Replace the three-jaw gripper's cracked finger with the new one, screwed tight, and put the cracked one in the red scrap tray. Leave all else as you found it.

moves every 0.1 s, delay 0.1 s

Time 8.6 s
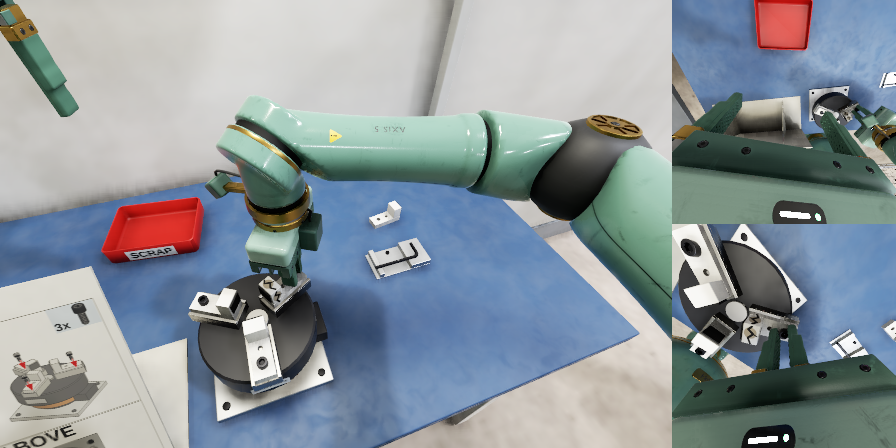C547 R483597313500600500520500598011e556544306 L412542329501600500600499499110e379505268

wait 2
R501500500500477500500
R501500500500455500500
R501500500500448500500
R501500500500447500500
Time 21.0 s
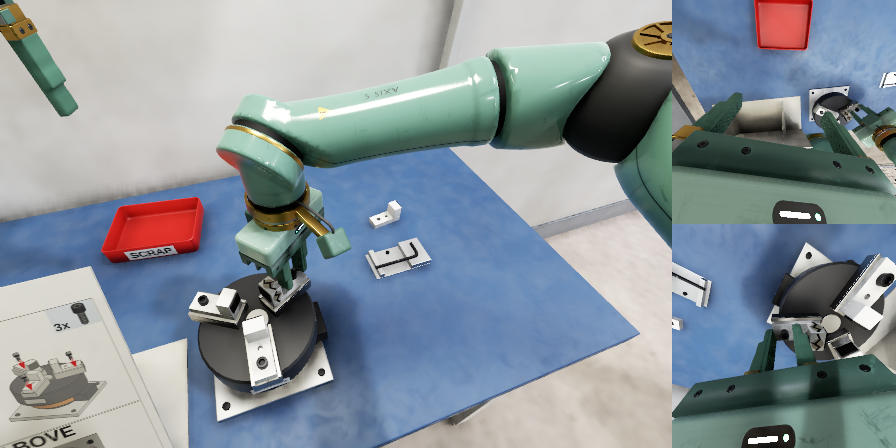C547 R484597313500600500442500419024e554527305 L412542329501600500600499499110e379505268

R500500500501552500500
R500499499500552500500
R500499499500552500500
R501500500500552500500
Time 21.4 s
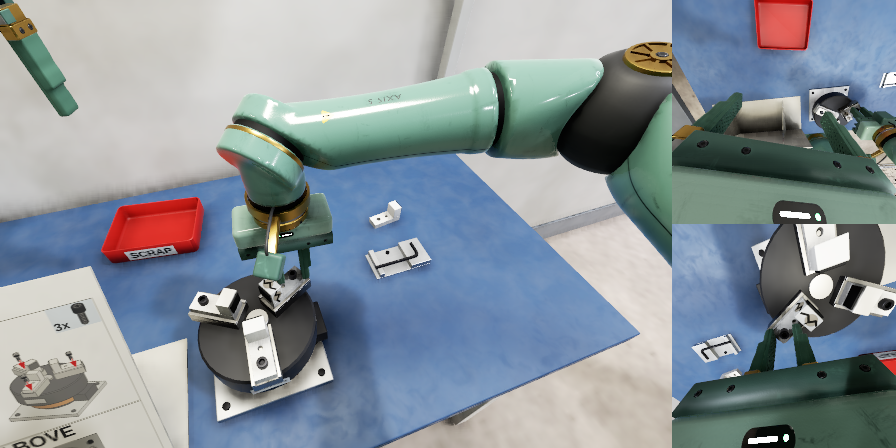C547 R483597313500600500401500486024e555530305 L412542329501600500600499499110e379505268

R500500500500552500500
R500500499500552499500
R500499499501552499500e500513501
R500499499501552500500
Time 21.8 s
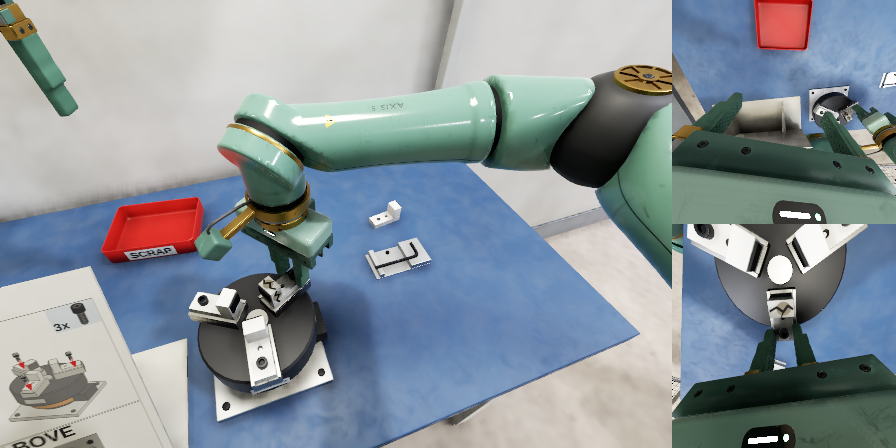C547 R483597313500600499421500562024e555534306 L412542329501600500600499499110e379505268

R500500500500552500500
R500500500500552500500
R500500499500549500500
R500499499500530500500
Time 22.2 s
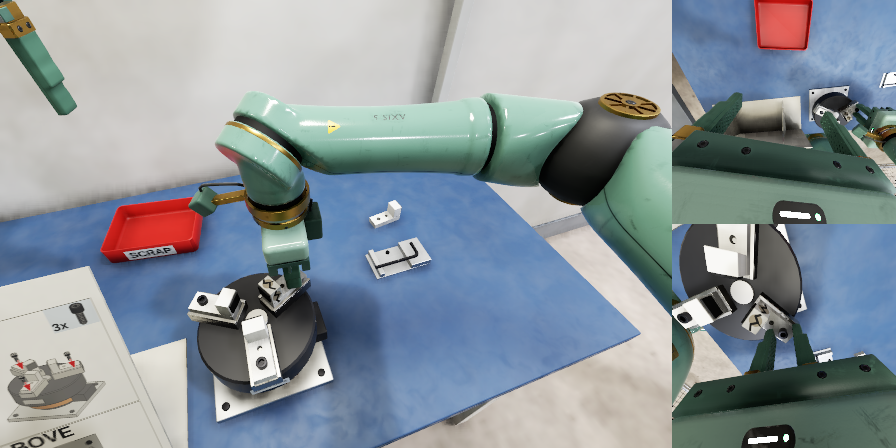C547 R483596313500600500490500600024e556540306 L412541329500600500600500499110e379505268

hold
R500500500500501500500
R500500499500500500476
hold
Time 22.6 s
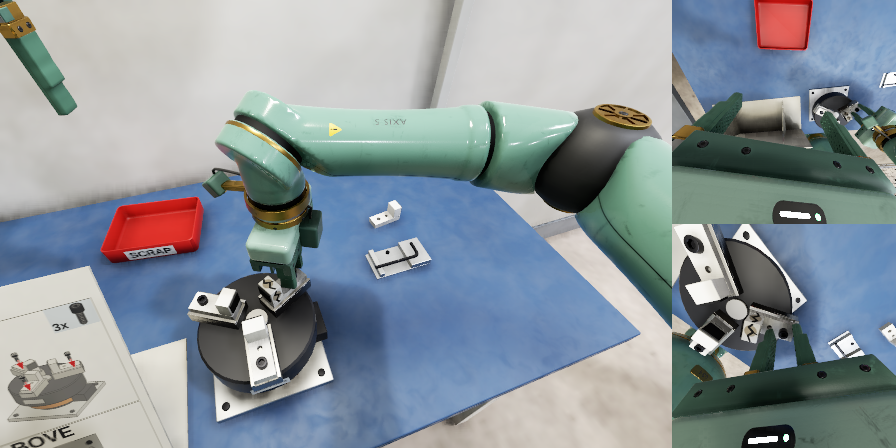C547 R483596313500600500517500599024e556542306 L412541329501600500600499499110e379505268

hold
hold
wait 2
R500500500500478500500
R501500500500455500500
